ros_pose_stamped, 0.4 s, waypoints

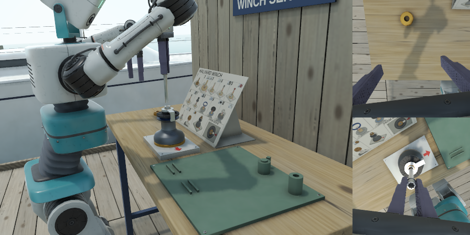R 383 -79 298, 0 0 -100, -72 -69 0, 18. L 450 379 219, 0 0 -100, 0 -100 0, 128. Base. Camera -129 -1034 429, 48 83 -28, 86 -51 -5
right_pose: {position: {x: 0.3826, y: -0.0791, z: 0.2982}, orientation: {x: 0.919, y: -0.393, z: 0.000, w: 0.001}}
right_gripper: {position: 0.0182}
left_pose: {position: {x: 0.4502, y: 0.3790, z: 0.2188}, orientation: {x: 1.000, y: 0.001, z: 0.000, w: 0.001}}
left_gripper: {position: 0.1280}
base: {forward: 0.0000, left: 0.0000, turn_left: 0.000}

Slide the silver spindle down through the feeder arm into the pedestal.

right_pose: {position: {x: 0.3842, y: -0.0803, z: 0.2391}, orientation: {x: 0.920, y: -0.393, z: 0.000, w: 0.002}}
right_gripper: {position: 0.0102}
left_pose: {position: {x: 0.4502, y: 0.3792, z: 0.2188}, orientation: {x: 1.000, y: 0.001, z: 0.000, w: 0.001}}
base: {forward: -0.0001, left: 0.0000, turn_left: 0.000}
